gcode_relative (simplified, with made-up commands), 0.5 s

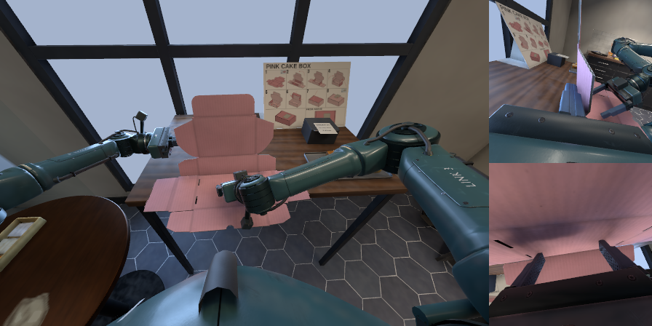R 462 -18 858, 73 18 -66, -23 97 0, 104. L 578 113 960, 9 -99 -5, -100 -9 0, 0. Base. Head -6 42. Camera 111 -9 1263, 74 -8 -67, -11 -99 0

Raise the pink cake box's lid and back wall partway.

T2 G91 G1 X-99.2 Y-1.2 Z2.6 A0.0 B0.0 C0.0 S0.2
